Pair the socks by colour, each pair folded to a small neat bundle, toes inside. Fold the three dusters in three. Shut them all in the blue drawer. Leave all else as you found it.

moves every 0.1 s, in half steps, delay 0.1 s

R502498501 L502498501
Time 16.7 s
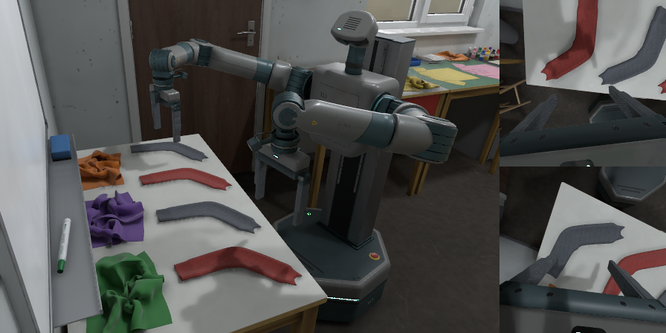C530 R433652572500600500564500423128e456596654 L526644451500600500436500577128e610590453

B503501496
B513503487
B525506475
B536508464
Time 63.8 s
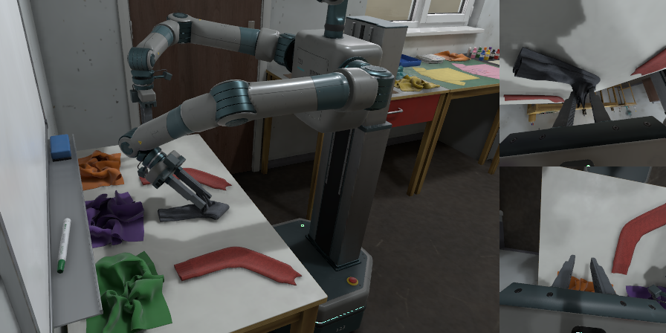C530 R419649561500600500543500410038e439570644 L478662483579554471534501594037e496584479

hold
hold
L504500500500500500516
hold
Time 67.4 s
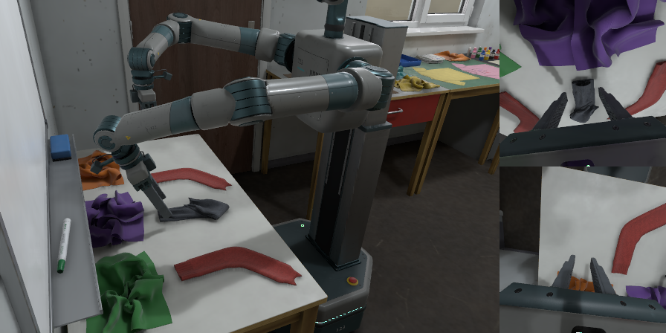C530 R419649561500600500543500410038e439570644 L449663476540591515464500593078e504577463

hold
L516490504496504509510
L530480511492508518520
L549474517490512528500
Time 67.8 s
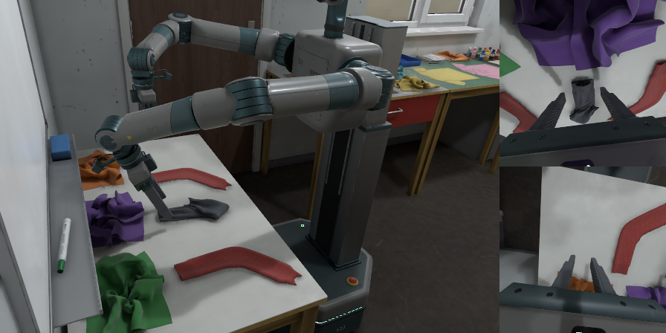C530 R419649561501600500543500410038e439570644 L450663476536592513465501594098e507573460

L562474522490516535500
L570486525491518537500
L573500529491520535500
L566514528493518532500e566478441
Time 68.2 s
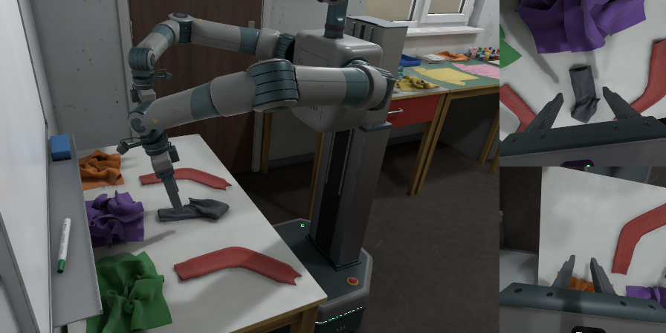C530 R419649561500600500543500410038e439570644 L460661480519598504474501597098e520560448

L557522524495514526500e553498451
L539526516499510519500e531514468
L522526509e513516484
L511524505
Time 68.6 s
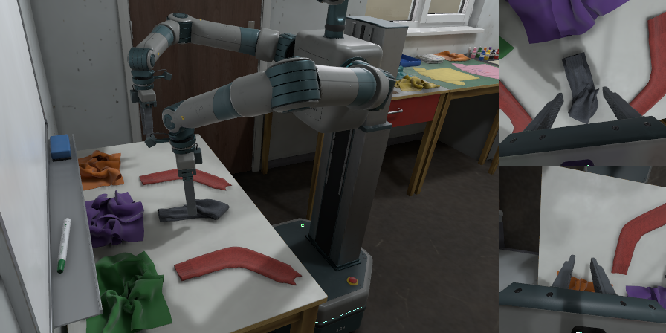C530 R419649561500600500543500410038e439571644 L467664483507600501480501598098e527559441

L506518502
L502512501
hold
hold
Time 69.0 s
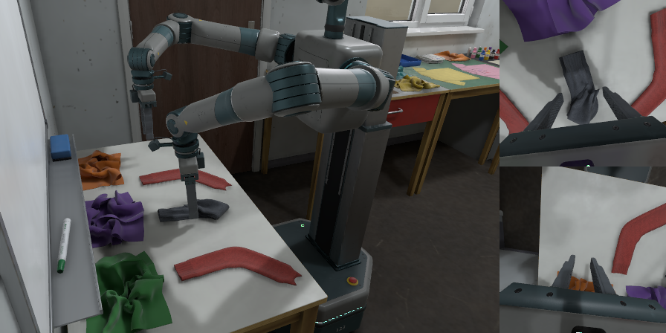C530 R419649561500600500543500410038e439571644 L467667483506600501481500598098e527561441

L502498501500500500483
hold
hold
hold
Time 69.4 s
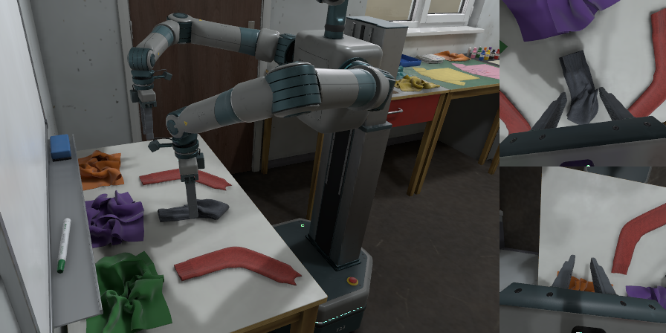C530 R419649561500600500543500410038e439571644 L467667483506600501481500598081e527561441

L502498501500500500483
hold
L502498501500500500483
hold
